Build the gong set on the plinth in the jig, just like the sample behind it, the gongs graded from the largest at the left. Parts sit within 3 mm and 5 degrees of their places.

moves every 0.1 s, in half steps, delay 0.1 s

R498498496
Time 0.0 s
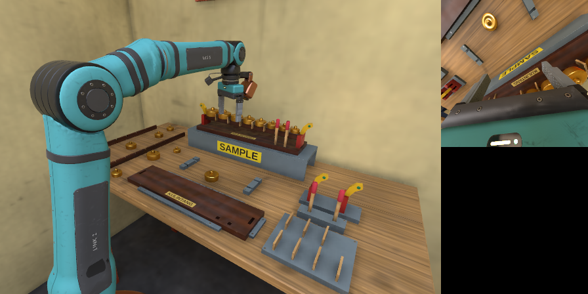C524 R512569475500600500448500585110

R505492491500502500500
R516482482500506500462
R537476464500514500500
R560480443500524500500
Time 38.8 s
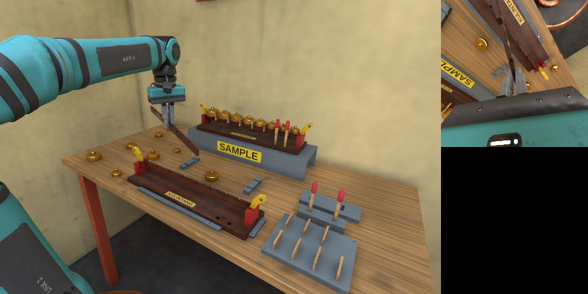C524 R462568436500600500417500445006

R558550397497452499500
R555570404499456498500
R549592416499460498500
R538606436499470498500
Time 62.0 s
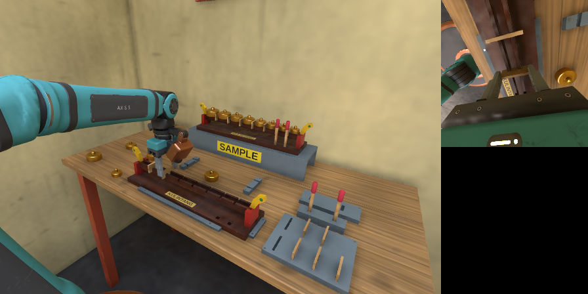C524 R458605428500600500557500582056

hold
hold
R499490498
R499476498
R508458492
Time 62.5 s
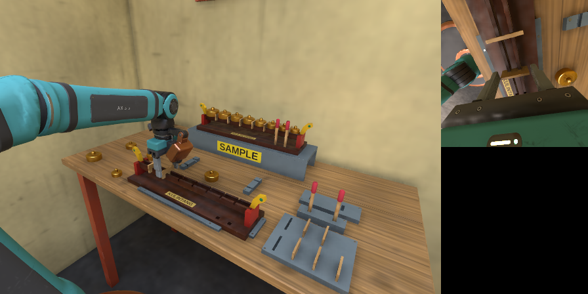C524 R458604428500600500557500582066

R523442482
R545436463
R569438444
R587442430
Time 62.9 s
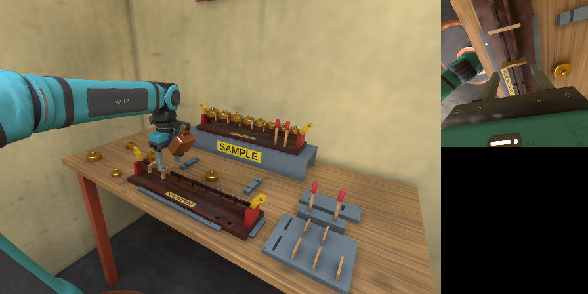C524 R463596425500600500557500582066

R598450420
R603456416
R604462413
R606468413
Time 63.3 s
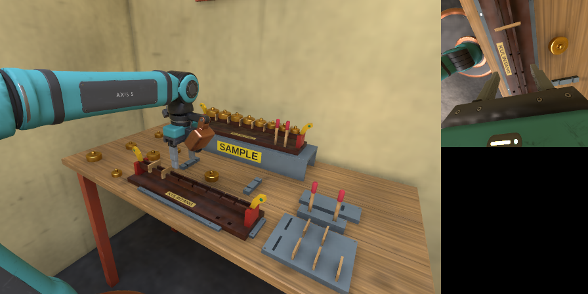C524 R479588412500600501557500582066

R606472413
R609478414
R609480414
R610484411
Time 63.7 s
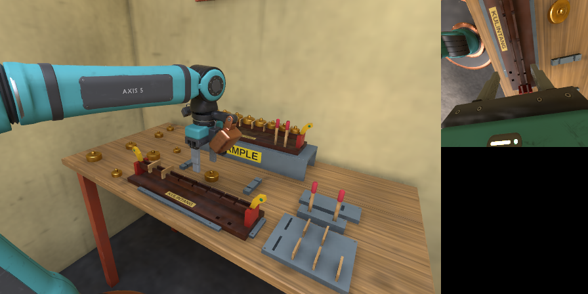C524 R497583398499600501557500582066

R610488411
R610496411497498499500
R610500411
R610508411
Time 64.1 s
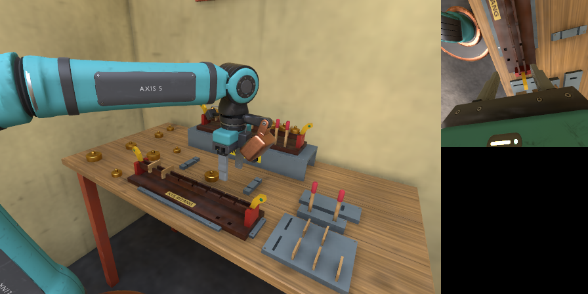C524 R515582384499600501556500583066

R608516412
R606528413
R602540414
R597556421
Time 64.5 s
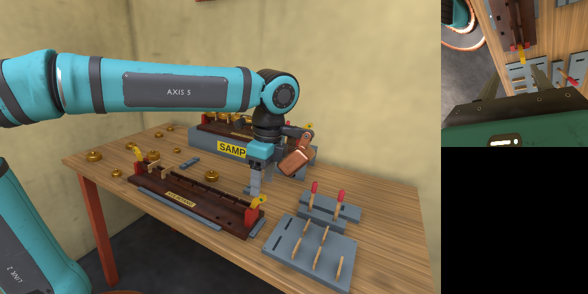C524 R533585370499600500556500583066

R587576430
R571590443
R550596459
R528588475
